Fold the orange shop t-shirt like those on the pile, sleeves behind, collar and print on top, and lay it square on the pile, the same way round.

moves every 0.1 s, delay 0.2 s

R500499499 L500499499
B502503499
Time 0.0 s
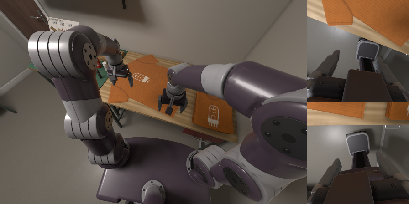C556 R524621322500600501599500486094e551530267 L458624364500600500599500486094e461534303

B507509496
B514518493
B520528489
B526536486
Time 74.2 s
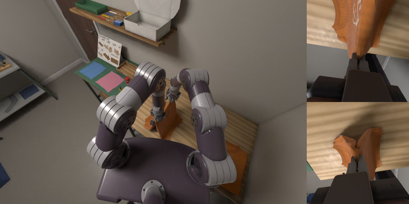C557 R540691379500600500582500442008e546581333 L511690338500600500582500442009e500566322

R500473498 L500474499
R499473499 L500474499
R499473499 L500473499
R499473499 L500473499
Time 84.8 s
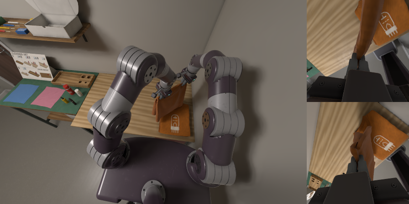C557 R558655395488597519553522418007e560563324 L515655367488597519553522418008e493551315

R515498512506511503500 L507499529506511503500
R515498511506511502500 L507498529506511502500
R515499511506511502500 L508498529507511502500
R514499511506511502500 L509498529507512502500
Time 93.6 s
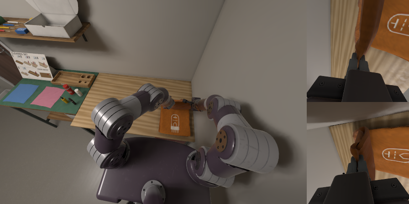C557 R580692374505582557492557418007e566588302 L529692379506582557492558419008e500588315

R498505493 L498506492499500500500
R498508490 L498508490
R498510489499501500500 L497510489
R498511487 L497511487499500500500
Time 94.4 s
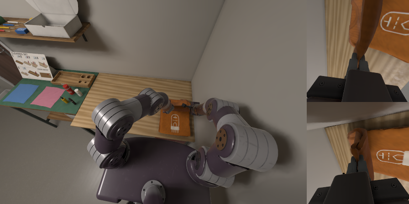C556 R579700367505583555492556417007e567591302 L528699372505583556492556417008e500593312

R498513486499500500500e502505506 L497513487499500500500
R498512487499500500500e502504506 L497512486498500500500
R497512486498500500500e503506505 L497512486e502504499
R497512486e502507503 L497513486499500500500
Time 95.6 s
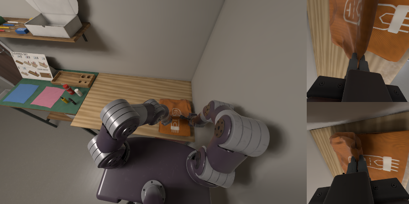C556 R577717351505586551492551414007e569601305 L526717356505586551492551415008e502605307

R498513487498500500500 L498513487
R498514486498500500500 L497514486498500500500
R498513487 L497513486
R498513487499500501500 L497513487498500500500
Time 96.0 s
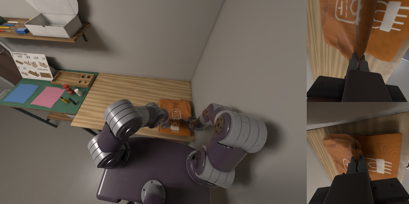C556 R577722347504587549492549413007e570604304 L526722352505587549492550414008e502608305

R498513487498500501500 L497513487
R498513486498500500500 L498513487498500500500
R498512486 L497513486
R497512486499500500500 L497512486498501500500
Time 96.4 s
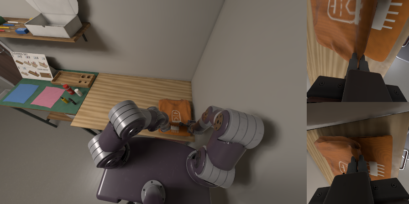C556 R576729341503588547491547412007e571610304 L525729346505588547492547412008e503614303

R497512486498500500500 L497512486
R497511486 L497511486499500500500
R498509487499501500500 L497510487499500500500
R498508488 L498508489
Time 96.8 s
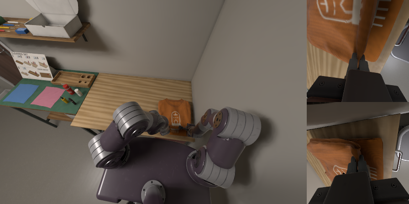C556 R576735336503589545492545411007e571615303 L525734340505589545491546411008e503618300

R498507490499500500500 L498507491499500500500
R499504493 L498504493499500500500e505502500
R499502495499500500500 L498502495
hold
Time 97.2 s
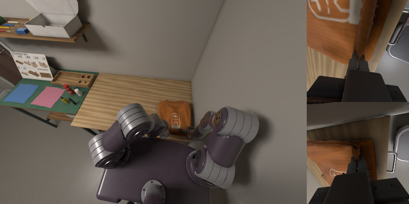C556 R575739331503590544491544411007e572618302 L524738336505589544491545411008e504620299

L499500498499500500500
hold
hold
hold
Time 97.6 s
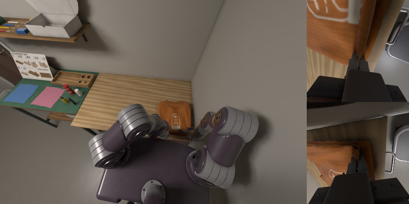C556 R575739331503590544491544411007e572618302 L524738336504590544491544411008e504620299

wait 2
R498499498499500501500 L499500499499501500500
R498499496498501501500 L499500499498501501500
R498499495498502501500 L499499498498501501500
R498499495498502501500 L498499498497501501500
R497499495497502501500 L499499498497502501500
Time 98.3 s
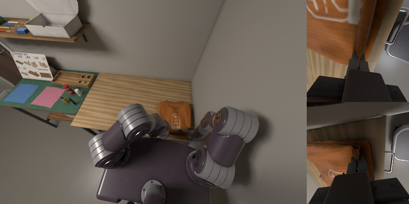C556 R575739330502591542490542410007e572617302 L524739336504591542490542410008e505620300

R497499495497502501500 L499500498497502501500
R498499495497501502500e503498505 L499500498
R498499496e505498506 L498500498498501500500
R499499497499501501500e503499505 L499499498498501500500
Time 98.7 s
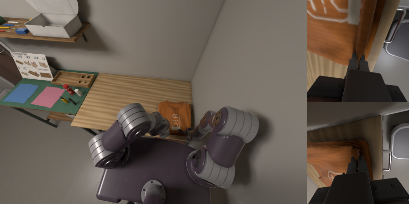C556 R574739328502592539487539409007e572616303 L524739335504592539487539409008e506619301

Re501500503
hold
hold
hold
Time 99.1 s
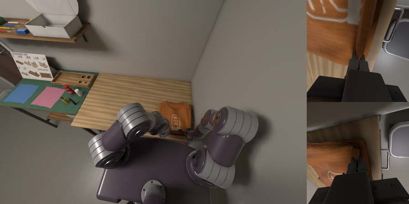C556 R574740327501593538486537408007e573617304 L524739335504593537487537408008e505619302

hold
R499499499500500500517 L499500499500500500517
hold
hold
hold
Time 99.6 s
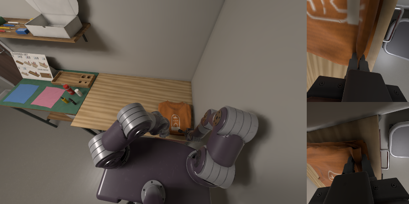C556 R574740327501593538486537408024e573617304 L524739335504593538487538408008e505619302

hold
L499499500500500500497
L499499500500500500490
hold
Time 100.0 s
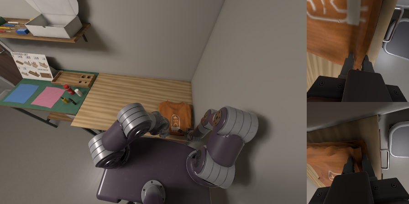C556 R574740328501593538486537408024e573617305 L524739335504593537487537408024e506619302

L499499499500500500509
hold
hold
hold
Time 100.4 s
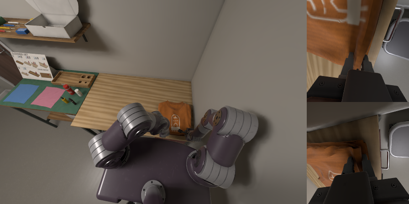C556 R574740328501593538486537408024e573617305 L524739335503593537487537408025e506619302

R499499499500500500508 L499499499500500500508
R499499496498500500500 L499499496499500500500
R498498493496500501509 L498498493497500500509
R498497489495500501500e504495506 L497498489495500500500
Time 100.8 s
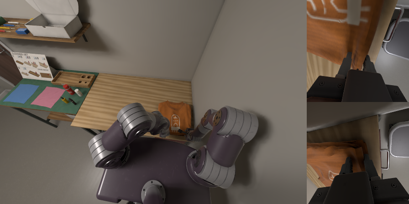C556 R574740327501593537486536408032e573616305 L524739335503593537486537408033e506619302

R497497486494499501508 L496497486493500500508
R497495485493499501500 L497495485493500501500
R497492485493500501508 L497491486493500501509
R497485489494501500500 L498485489493500501500
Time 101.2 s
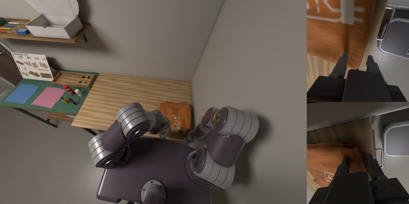C556 R573739322499596529486528405050e574615306 L523739329503596529486529405050e507617303

R497480492494500500508 L498480492494500500508
R498475497496500500500 L499475496496500500500
R499472500497500500506 L498472499497500501506
R500468503 L495468504497500501500
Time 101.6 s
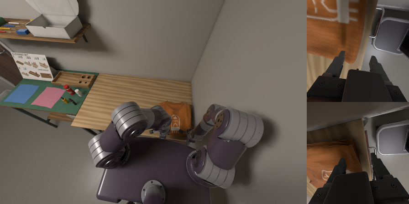C556 R573733319499598521485521403066e573609307 L523733326503598521486521403066e508610304

R501465507499500500506 L490465509497500500506
R501464511 L481464514497500500500
R500464514500500501506 L473464517497499501506
R500466516 L465466520497499501500
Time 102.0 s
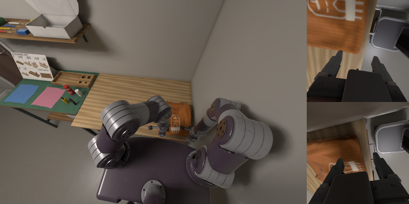C556 R573718322499598519485519403078e572592306 L519717330502599517486517402078e505593310

R501469516500500500506 L459469522497500501506
R501472516 L456473522497500500500
R501476516500500500504 L454476521497500501504
R501481514e499484503 L455481520497500501500e483486516
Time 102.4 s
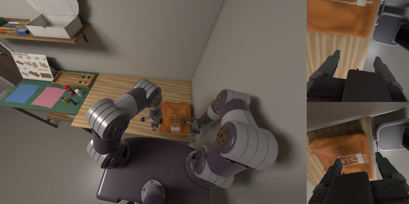C556 R574705328499598519485519403090e571579306 L503704339502599512486512402090e493579319

R501485512 L457485519497500501500
R502489509 L460489515496500501500
R501492507 L466492512497500501500
R500495504 L475495509497500501500
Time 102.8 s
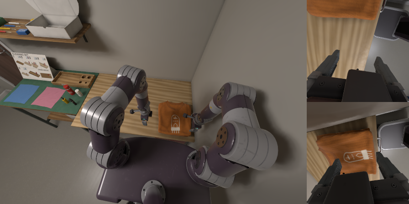C556 R575699334498598519485519403094e571574308 L486698346501600507486507401094e481572329

R500496502 L483496505497500501500
L491498501
hold
hold
